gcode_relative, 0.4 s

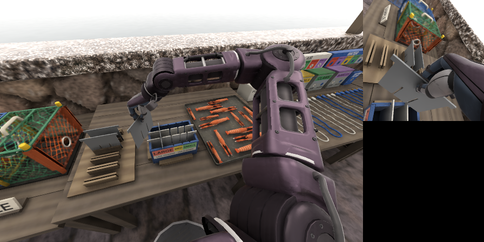R 471 -80 228, 3 5 -100, 72 69 6, 0, tips 12 37 104, 19 46 105, 6 46 105, -9 36 47, -18 35 43. Base. Head -31 44. Camera 121 -45 528, 62 -36 -69, -51 -86 0

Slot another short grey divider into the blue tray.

G91 G1 X-9.3 Y-79.9 Z-1.7 A0.7 B-1.4 C22.9 S0.0
